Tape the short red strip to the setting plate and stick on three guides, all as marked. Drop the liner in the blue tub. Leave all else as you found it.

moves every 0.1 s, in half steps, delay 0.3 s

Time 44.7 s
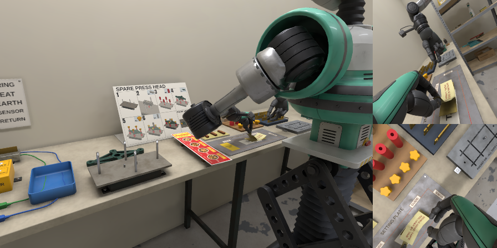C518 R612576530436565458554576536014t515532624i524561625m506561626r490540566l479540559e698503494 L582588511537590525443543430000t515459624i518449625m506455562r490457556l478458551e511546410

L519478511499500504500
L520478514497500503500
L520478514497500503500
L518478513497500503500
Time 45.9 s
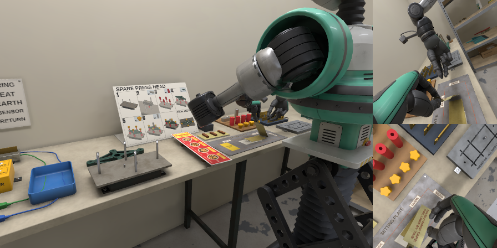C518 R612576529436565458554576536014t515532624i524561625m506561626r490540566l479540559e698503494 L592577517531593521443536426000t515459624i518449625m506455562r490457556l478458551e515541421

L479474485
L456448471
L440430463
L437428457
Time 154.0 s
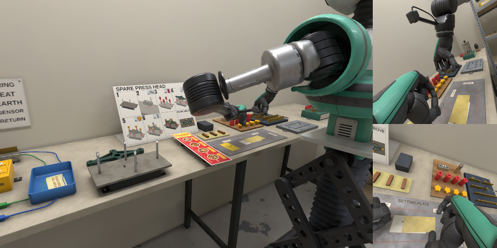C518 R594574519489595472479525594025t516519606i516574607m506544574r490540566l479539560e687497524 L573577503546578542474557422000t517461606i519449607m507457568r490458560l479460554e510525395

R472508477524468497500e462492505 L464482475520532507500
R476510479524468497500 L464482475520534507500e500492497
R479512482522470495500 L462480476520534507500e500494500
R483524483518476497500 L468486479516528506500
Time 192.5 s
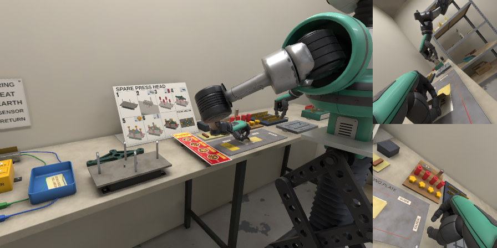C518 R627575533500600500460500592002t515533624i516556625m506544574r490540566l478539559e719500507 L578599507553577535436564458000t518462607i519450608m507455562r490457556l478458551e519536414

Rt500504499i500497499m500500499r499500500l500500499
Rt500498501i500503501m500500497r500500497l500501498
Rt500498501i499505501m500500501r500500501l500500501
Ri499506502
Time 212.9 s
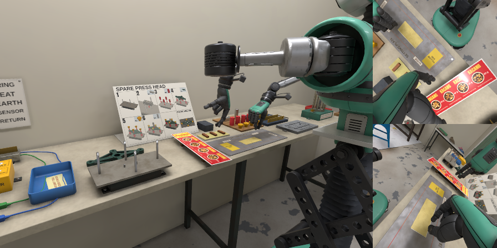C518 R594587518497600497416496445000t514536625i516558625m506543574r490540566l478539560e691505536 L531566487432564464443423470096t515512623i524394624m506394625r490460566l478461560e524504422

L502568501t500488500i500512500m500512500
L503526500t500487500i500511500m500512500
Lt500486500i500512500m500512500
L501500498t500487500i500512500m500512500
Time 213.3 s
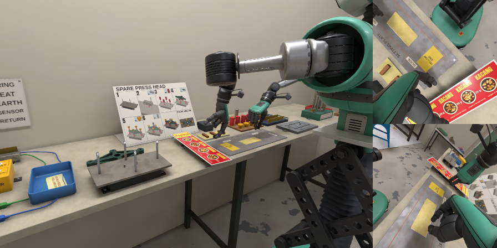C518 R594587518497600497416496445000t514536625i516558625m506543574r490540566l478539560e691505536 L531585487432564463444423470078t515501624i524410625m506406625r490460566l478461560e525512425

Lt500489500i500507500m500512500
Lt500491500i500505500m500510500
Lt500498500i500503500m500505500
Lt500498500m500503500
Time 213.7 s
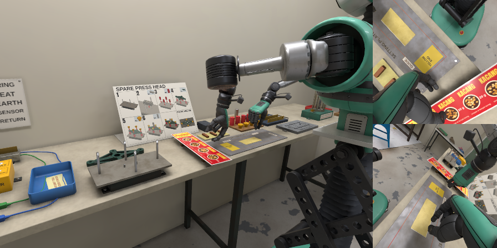C518 R594587518497600498416496445000t514536625i516558625m506543574r490540566l478539560e691505536 L531589487432564464444423470047t515485624i524425626m506420625r490460566l478461560e526513425

hold
Lt500492499i500504499m500505499r500500498l500499499
Lt500499500i500501500m500501500r500501500l501500500
Lt500494499i500503499m500503499r500500499l501500499
Lt500502500i500498500m500498500r500500501l500500501
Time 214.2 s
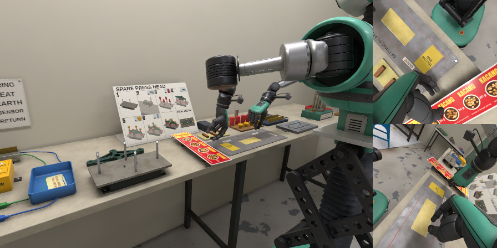C518 R594587518497600497416496445000t514536625i516558625m506543574r490540566l478539560e691505536 L531589487432564464443423470033t515478624i524430625m506430625r490460566l478461560e526513425

hold
Li500498501
hold
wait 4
L490514487
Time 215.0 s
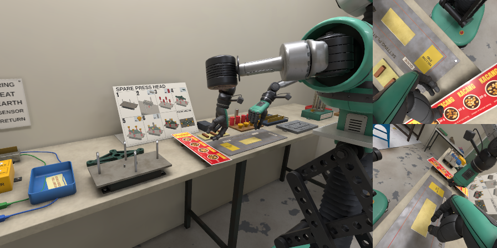C518 R594587518497600497416496445000t514536625i516558625m506543574r490540566l478539560e691505536 L531589487432564464443423470030t515475624i524431626m506431625r490460566l478461560e526513425

L478528476501502498500
L471532473
L474526481
L478522486
L481518489
L487510494
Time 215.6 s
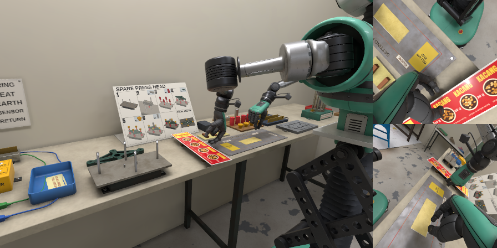C518 R594587518497600497416496445000t514536625i516558625m506543574r490540566l478539560e691505536 L527593483433565465443424470030t515475624i524431626m506431625r490460566l478461560e525514421

hold
L500500500
hold
hold
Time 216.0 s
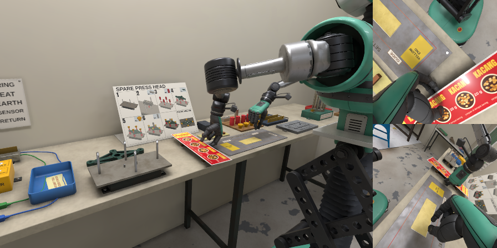C518 R594587518497600497416496445000t514536625i516558625m506543574r490540566l478539560e691505536 L523597481432565465443424470030t515475624i524431626m506431625r490460566l478461560e525515419

Lt500496500i500506499m500504500
hold
Li500506500m500504501
Lt500497500i500504500m500504500
Lt500497500i500504500m500505500
Li500505500m500506500
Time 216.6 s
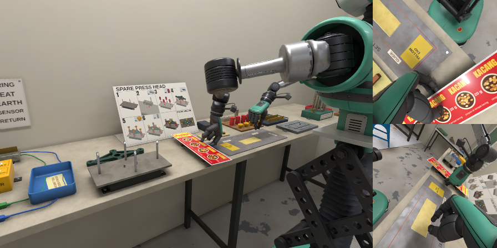C518 R594587518497600497416496445000t514536625i516558625m506543574r490540566l478539560e691505536 L523597481432565465443424470024t515473624i524435625m506433625r490460566l478461560e525515419

Lt500497500i500504500m500505500
Lt500497500i500504500m500505500
Lt500497500i500505500m500505500
Lt500497500i500505500m500505500
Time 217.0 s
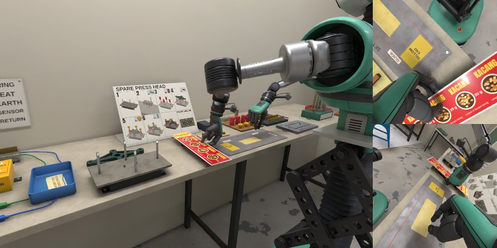C518 R594587518497600497416496445000t514536625i516558625m506543574r490540566l478539560e691505536 L523597481433565465443424470016t515470624i524440625m506439625r490460566l478461560e525515419

Lt500496500i500505500m500505500
Li500505500m500505500
Lt500496501i500503500
Lt500498499i499502499m500501499
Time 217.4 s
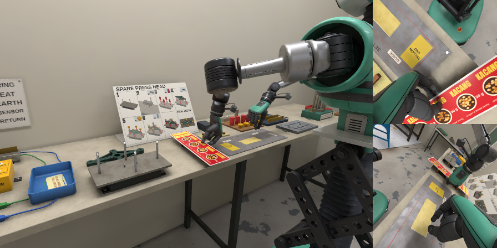C518 R594587518497600497416496445000t514536625i516558625m506543574r490540566l478539560e691505536 L523597481433565465443424470007t515466624i524445626m506445626r490460566l478461560e525515419

Lt501491497i498505498m500503498r500500498l501500498
Lt501485494i498507497m499506496r500500497
Lt502484494i498508497m499507496l501500497
Lt502484494i498509496m499508496r500500497l501500497
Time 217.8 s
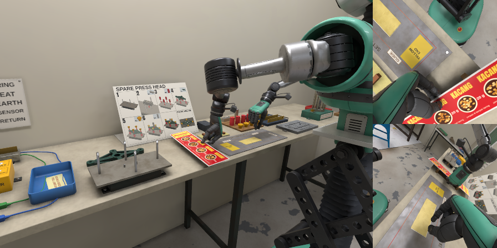C518 R594587518497600497416496445000t514536625i516558625m506543574r490540566l478539560e691505536 L523597481432565465443424470002t515465625i524448626m506449626r490460566l478461560e525515419

Lr500500497
Li498508497l501500498
L500500500500500500500r500500497l500500498
R504498501t501497500i500502500 L500498500
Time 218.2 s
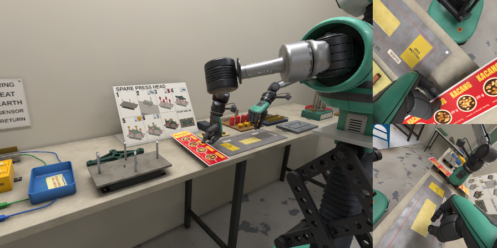C518 R594587518497600497416496445000t514536625i516558625m506543574r490540566l478539560e691505536 L523597481432565465443424470000t515463624i524450625m506450625r490460562l479461556e525515419

R525492511t500492500i499508500 L500484500r500499497l500500498e497488497
R549484520t500486500i499513500 L501466498e494480495
R566480527t500483500i499517500 L501452498r500499498l500499498
R573478528501500498500t501482500i500518500 L501450498497500503500
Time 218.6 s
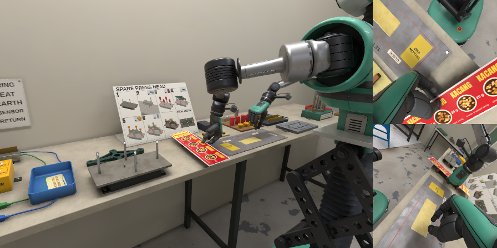C518 R595587518497600497416496445000t515536625i516558625m506543574r490540566l478539560e691505536 L523597481432564464443423470000t515463624i524449625m506450625r490460560l479461554e525515419

R579476530t500485500i500515500 L502440501495500512500
R581476532i500509500e573484478 L503432500490500521500t501484494m500505497r499499499l500499499
R584476534500500497500 L503424500487498525500
R584476534 L503424503486496522500
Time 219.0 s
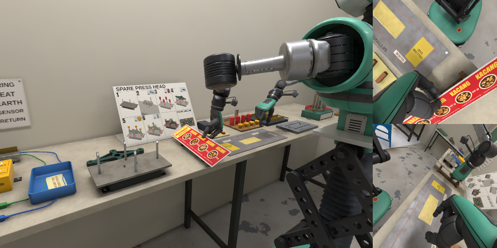C518 R606584523497600498416496446026t515519625i515576626m506544574r490540566l478539560e703504535 L523589481432564465443423470000t515462623i524451625m506451624r490459557l479460552e524511418

R582478533500500497500 L506428505496484505500m500505498r500498499l500499499
R581476532 L512428510508472488500
R578476532 L520426517517460477500
R575476529501500498500 L531430526518456476500
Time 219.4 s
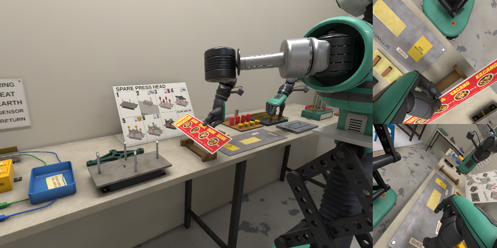C518 R623579530498600499416497446040t515509625i515584626m506544574r490540566l478539560e718501529 L523574481424551460455414476000t515462623i524451625m506451624r490458556l478459551e524507422

R570480528 L547434537514448483500e506478526
R562482526 L564440549511444491500
R538490517500500497500 L580452560505440497500
R515496507 L589468565501438498500
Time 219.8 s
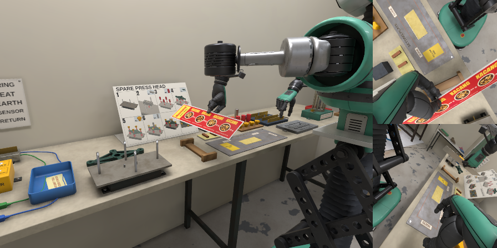C518 R638574536498600499416498446040t515509625i515584626m506544574r490540566l478539560e731501522 L528560484442563448454422458000t515462623i524451625m507451624r490457556l478458551e524503422

L597490569500434500500
L601508570501434498500e543506576
L599530568501436498500e546514570
L595546564500436500500e548522564
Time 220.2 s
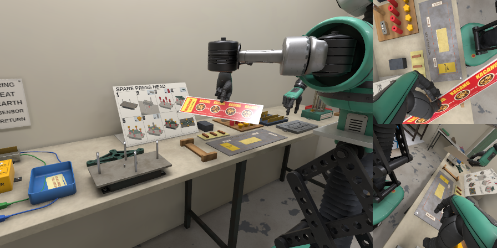C518 R647572540499600500416499446040t515509625i515584626m506543574r490540566l478539560e736500518 L544550495469567433472426439000t515462623i524451625m507451624r490457556l478458551e528500434

L583568557497438500500e547536553
L571582549493442499500e548542546
L551594538485446496500e552550544
L538600529478450492500e559554542
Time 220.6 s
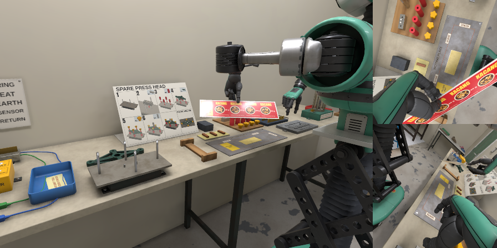C518 R647572540500600500416499446040t515509625i515584626m506543574r490540566l478539560e736500518 L565555508502567426501426433000t515462623i524451625m507451624r490457556l478458551e537503449

L524600521475456487500e563554537
L515596513476464488500
L506562505485478493500
L502524501494490498500
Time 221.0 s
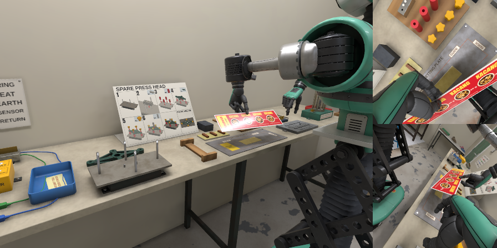C518 R647572540499600500416499446040t515509625i515584626m506543574r490540566l478539560e736500518 L579575517536556425524417449000t515462623i524451625m507451624r490457556l478458551e552515460

hold
hold
hold
hold
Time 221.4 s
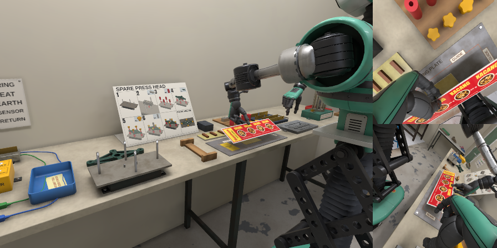C518 R647572540499600499416499446040t515509625i515584626m506543574r490540566l478539560e736500518 L580585519548547426526412461000t515462623i524451625m507451624r490457556l478458551e558520463

hold
hold
hold
R468504479 L500516503
R437510457e465498528 L500534506
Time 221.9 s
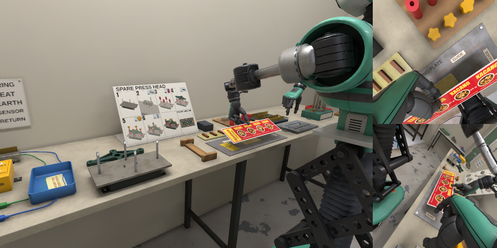C518 R647572540499600499416499446040t515509625i515584626m506543574r490540566l478539560e736500518 L580585519548547426526412461000t515462623i524451625m507451624r490457556l478458551e557520462

R416512445500498500500e452494538 L502546507500502500500
R415512446 L500542506
R416512445 L500532503
R418512442 L500520500
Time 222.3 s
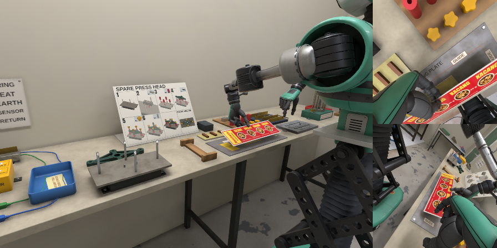C518 R637574533500600499416499445040t515509625i515584626m506543574r490540566l478539560e730500523 L580591519548547426526412461000t515462623i524451625m507451624r490457556l478458551e562522464

R417512443e431498536 L500510500503500503500t502484494m499504498
R419512444e425496533 L500506500505500504500
R417512446e420500529 L497506503510500506500
R417512446e418500525 L497506503512500508500
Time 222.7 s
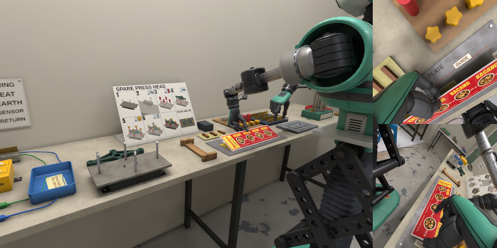C518 R620576522500600499417500445040t515509625i515584626m506543574r490540566l478539560e717500530 L581596520548548426526412460000t515462623i524451625m507450624r490457556l478458551e566524465

R416514445500500503500e411500522 L499506502514500509500
R420514446 L500506500515500510500
R428518452 L499504502514500509500
R443526459 L499502502512498508500
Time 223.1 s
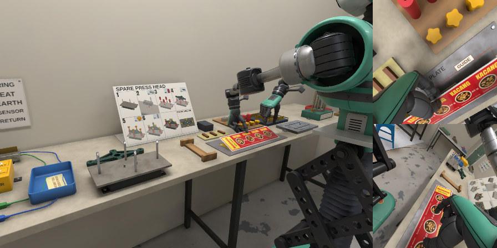C518 R604579511500600499417500445040t515509625i515584626m506543574r490540566l478539560e700500536 L580597520545555430530417454000t515462623i524451625m506450625r490457556l478458551e560524462

R465544476 L502502501509498505500
R486552491e470522498 L500502500506500502500
R500538500
L500500500502500501500
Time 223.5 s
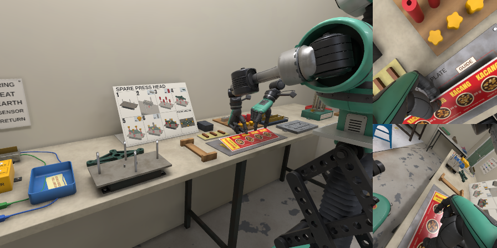C518 R592585503500600499417499445040t515509625i515584626m506543574r490540566l478539560e685503537 L580598521542563435535423447000t515462623i524450625m506450625r490457556l478458551e554524459

hold
hold
hold
R500500500
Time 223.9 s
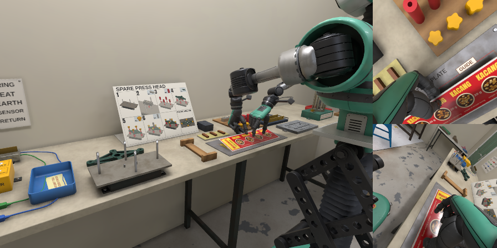C518 R592590503499600499416499445040t515509625i515584626m506543574r490540566l478539560e684504537 L580599521542564436535424446000t515462623i524450625m506450625r490457556l478458551e554524458

L501500498
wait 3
R497516497
R495534496
R495542496501500498500
R498534499
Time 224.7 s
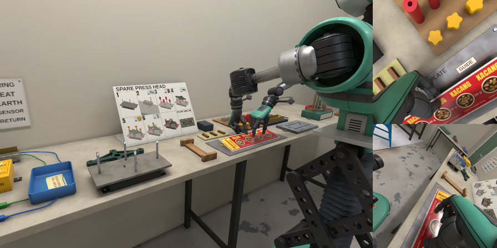C518 R591590503499600499416499445040t515509625i515584626m506543574r490540566l478539560e684504537 L580599521542564436535424446000t515462623i524450625m506450625r490457556l478458551e553524458

R500524500
R501518498
R500514500
R502514501
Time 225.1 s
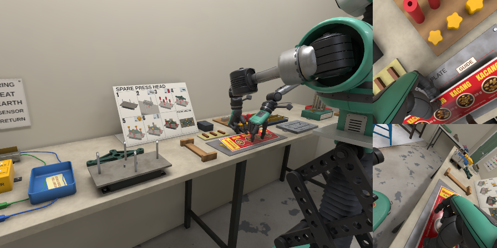C518 R591597502500600500416500445040t515509625i515584626m506543574r490540566l478539560e681508536 L580599521542564436535423446000t515462623i524450625m506450625r490457556l478458551e553524458

hold
hold
Rt500501500 Lt502489496i498506497m499505498
Lt500496499i499502499m500502499
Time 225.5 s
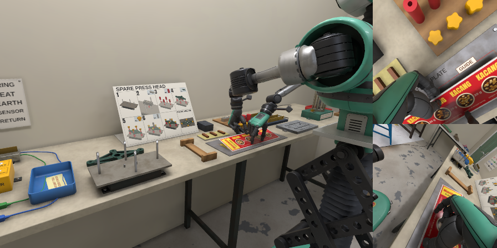C518 R590599502500600500416500445040t515508625i515584626m506543574r490540566l478539560e681510536 L580599521542564436535424446000t515461623i524449625m506449625r490457556l478458551e553524458

Lt500501500i500499500m500499500
Lt500502500i500499500m500499500
Rt500503500i500497500r500500499 L500498500t500502500i500499500m500498500
Rt500508500i500492500m500500497r500500497l501500498 Lt500503500i500498500
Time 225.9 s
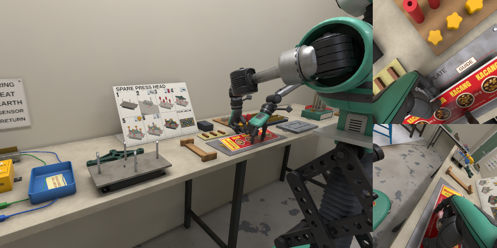C518 R591599502500600501416500445040t515509625i515585626m506543574r490540566l478539560e680510536 L580599521542564436535424446000t515462623i524448626m507448626r490457556l478458551e553524458

Rt500509500i500491500 Lt500505500i501492500m500494499r500501501l500501501
Ri500493500m500500497r500500497l501500497 Li500489500m500492499r500501502
Rt500505500i500498500m500500497r500500497l501500497 Lt500502501i500492499m500492499r500502506l501502505
Rt500502500i500502500m500500497r500500497 Li499497499m500495499r500501504l501501504
Rt500499500i500504500r500501498l500501498 Li499502500r500502507l501501506
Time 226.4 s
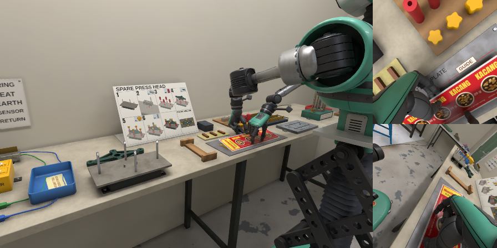C518 R591599502500600501416500445035t515511625i515578626m506544571r490540564l479539558e681510536 L580599520542565436535424446009t515466623i525442626m507442626r490457556l478459551e553524458

Ri500504500 Lr500501505
Rt500498500i500504500m500500501r499501501l500501501 Ll500501504
Rm500500502l500500502 L497500503r500500502l500500502
Rt500498500m500500503r500500502 L495500506m499497502l500500501
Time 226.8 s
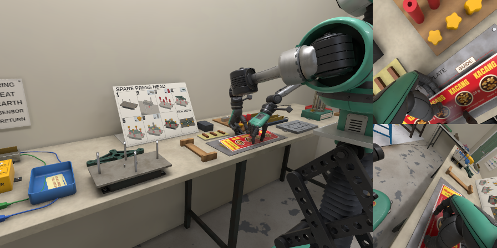C518 R591600502500600501416500445033t515513624i515579626m506544568r491540561l479540555e680510536 L580598520542565436535424446014t515467624i524438625m506438624r490459563l479460557e553524458

Rr500500502 L494500510m499498502
Ri500501500m500500502l500499501 L492500512
Rt500498500r500500502 L491500514
R502506501m500500501l500500501 L492500512
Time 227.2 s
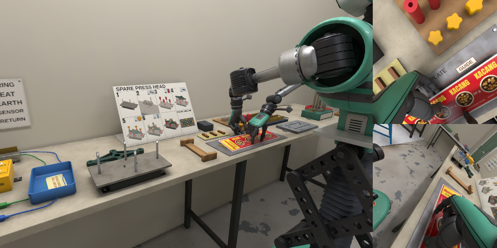C518 R591600502500600500416500445035t515512624i515582626m506543570r490541562l479540557e680510536 L580598521542565436536424446014t515467624i524439626m506438624r490460566l478461559e554524458

Ri500501500 L492500512m501499501
Rt500498500i500502500m500500502r500500502l500500502 L492500512
R501504498 L491500514
Ri500503500 L490498515
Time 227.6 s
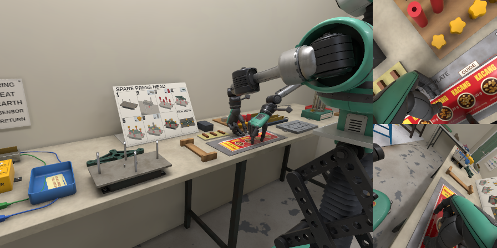C518 R591600502499600500416500445037t515511624i515582625m506543572r490541564l478539558e681510536 L578598523542565436535424446014t515467624i524439626m505438625r490460566l478461559e556523460

Rt500497500 L490488515
L490474515m500500499
R503500500i500503500 L491450514m500501499
R502496501t501497500 L494432510m500502499
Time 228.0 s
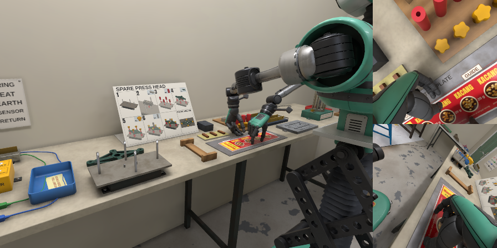C518 R591600502499600500416499445037t515511624i515583625m506543574r490541566l478539560e681510536 L576598526542564436535424446014t515467624i524439626m506438626r490460566l478461559e560523463

R500486500 L495414506m500501500e474456499
R498478499t500501500 L497412503
R501480498i500499500 L497438500
R501492498 L501476498
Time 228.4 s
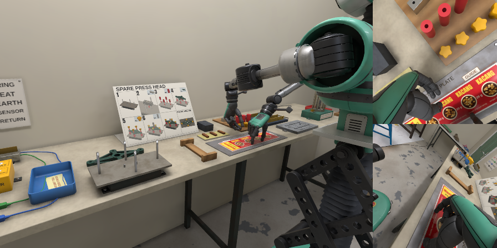C518 R591600502499600500416500445041t515508624i515585625m506543574r490541566l478539560e681510536 L575590529542565436536424446014t515467624i524439626m506438625r490460566l478461559e559519464

hold
Ri500499500
hold
R481500513
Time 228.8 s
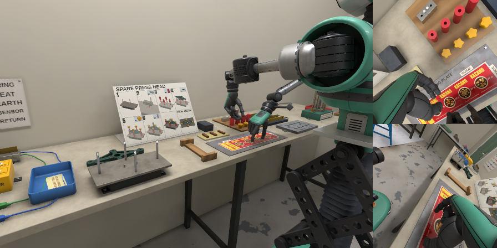C518 R591597502499600500416500445040t515509624i515585625m506543574r490541566l478539560e682509536 L574577529541565436536424446013t515467624i524439626m506439625r490460566l478461559e556513463

R446504539e461518493
R438508545e455524491
R461510527e470520493
R491512508e490510497
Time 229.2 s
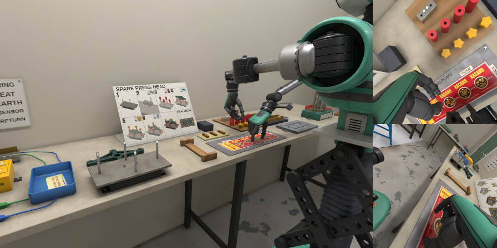C518 R588597504499600500416500445040t515509624i515584625m506543574r490541566l478539560e678510535 L575577529542565436535424446013t515467624i524439626m506439625r490460566l478461559e556513463

R502508501
R503506500500500500500
R501504498
R498506499
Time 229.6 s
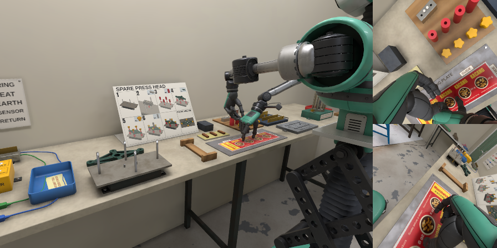C518 R581599509500600500417500445040t515509624i515584625m506543574r490541566l478539560e675513534 L574578529542565436535424446013t515467624i524439626m506439625r490460566l478461559e556513463

R500510500
R502512501
hold
R502510501 L499500502
